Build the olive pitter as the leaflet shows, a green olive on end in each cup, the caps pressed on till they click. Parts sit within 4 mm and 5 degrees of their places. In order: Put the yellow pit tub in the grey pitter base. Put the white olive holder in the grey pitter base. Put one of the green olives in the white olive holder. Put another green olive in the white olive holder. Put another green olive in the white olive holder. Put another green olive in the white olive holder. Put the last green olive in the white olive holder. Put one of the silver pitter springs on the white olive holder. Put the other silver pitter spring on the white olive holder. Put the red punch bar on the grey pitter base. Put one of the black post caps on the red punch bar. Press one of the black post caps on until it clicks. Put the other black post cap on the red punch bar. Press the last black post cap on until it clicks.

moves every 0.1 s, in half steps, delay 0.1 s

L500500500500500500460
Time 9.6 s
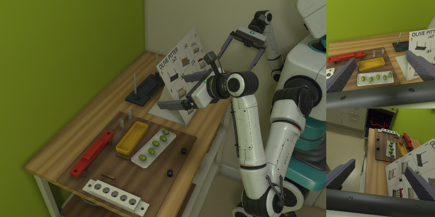C540 R577662515446548431417484554128e650694550 L510641437441554560560481577128e565664354

R497506490498500500500e508504501 L500500500500500500460
R491516477492500499500e520510500 L500500500500500500460
R488526461485500496500e523520485 L500500500500500500460
R484536447481500496500 L500500500500500500476
R482542432477500494500
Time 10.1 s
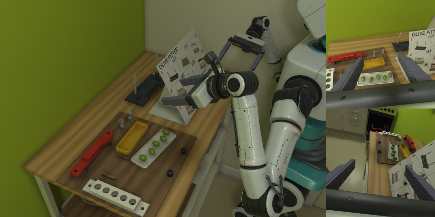C540 R575667508447544428417490555128e653697549 L510641437441554560560481577083e565664354

R483548419473500493500
R486548413471502493500
R492544408471502493500
R497536414473502495500
R500528424475504495500
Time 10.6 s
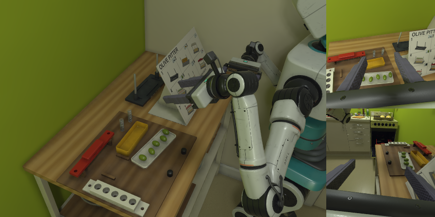C540 R571679485448527419417510556128e661709529 L510641437441554560560481577070e565664354

R503520439479504494500
R503514453483502496500
R503508472490502499500e520504482
R501504488
R500500498500500500500
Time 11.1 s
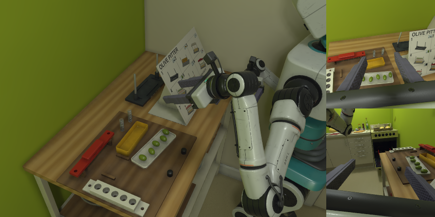C540 R571683472447516417420521556128e669713515 L510641437441554560560481577070e565664354

hold
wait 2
L500500502
L500500504500502500500
L499502508500504500500
L499502510498506500500e489504507
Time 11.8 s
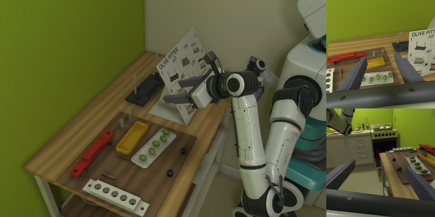C540 R571683472447516417419521555128e669713516 L510641438441554560561481577070e565664354

L499504512498508500500e485504512
L498504516498508500500e485504510
L498504518498510500500e483502510
L498504520496512500500e481500510
L498506522496514500500e481500512
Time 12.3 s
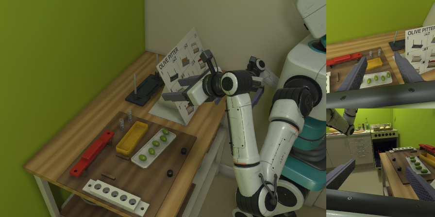C540 R571683472447516417419521555128e669713516 L510642441446555563567482572070e562664356

L499506526496514500500e479500514
L499506528494516503500e476500517
L499506530494518503500e474498517
L501506530494518503500e474496519
L499506530492518503500e474494517
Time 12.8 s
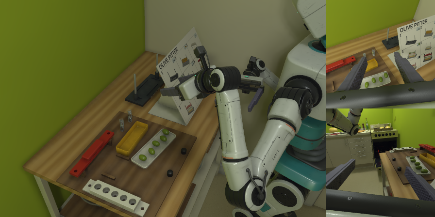C540 R571683472447516417419521555128e669713516 L510644449455558568577487562070e555664360

L500508532490518505500e474490517
L500508532490520505500e474488519
L499508530489520505500e472488519
L499510530487520506500e472484517
L499510528487520507500e474482519
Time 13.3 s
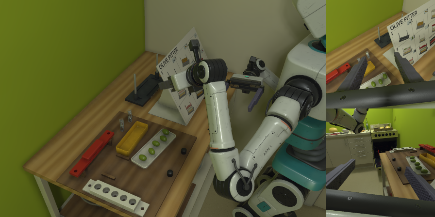C540 R571683472447516417419521555128e669713516 L509646458465563569588495548070e548661365

L497510525487522507500e478482517
L494512521485520508500e479478512
L494512519485518508500e478476517
L492514515483518508500e481476512
L487514509483518508500e485472508
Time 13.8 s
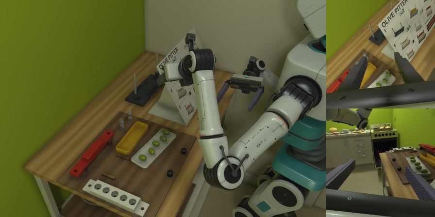C540 R571683472447516417419521555128e669713516 L508649464474571565595507530070e541655370

L486514504483516508500e487472507
L484516498481516508500e490472503
L479516492481514508500
L476518485481512508500e496472498
L474518479481510506500e498472496
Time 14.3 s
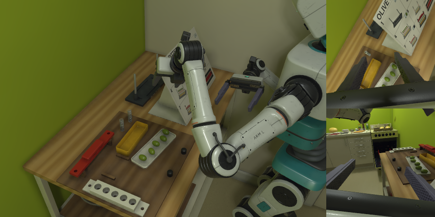C540 R571683472447516417419521555128e669713516 L504653465478580556598519512070e538646372

L473518473483508506500e503472492
L470518467483508506500e505472487
L470520461482508504500e505474487
L471518455484506502500e507480489
L472520451484504502500e511482487
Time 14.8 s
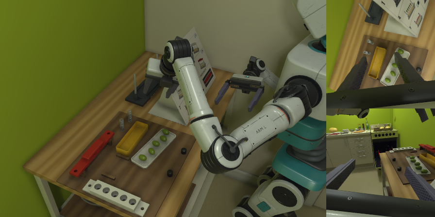C540 R571683472447516417419521555128e669713516 L496658456478588543597525499070e538638370

Re500502500 L472522449486502500500e512482485
L474524447486502500500e512488485
R500500502 L473522441488502497500e514494484
L479526440489502495500
L483528441489502495500
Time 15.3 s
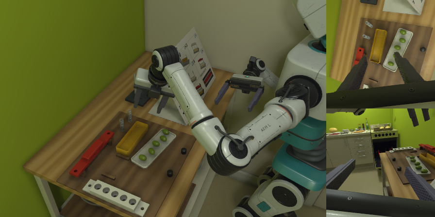C540 R571683472447516417419521555128e669713516 L488664442480593532597524493070e542635366

L486530443491502495500e514500484
L488532445493502495500e516498482
Re498500500 L492532447493502495500e515510486
L495530450495502492500e511512487
Re502498500 L496538446497502492500e513518489
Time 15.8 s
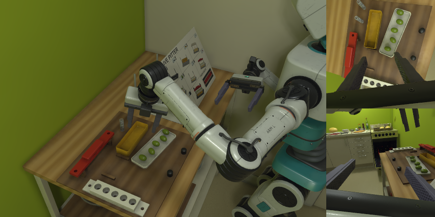C540 R571683472447516417419521555128e669713516 L485672427485595526598518490070e546634361

L499542450497502490500e515516488
Re500498500 L504538459497504492500e511516491
L506536467499504492500e511514493
L505534471501504492500e510516495
L505534473499504492500e508514497
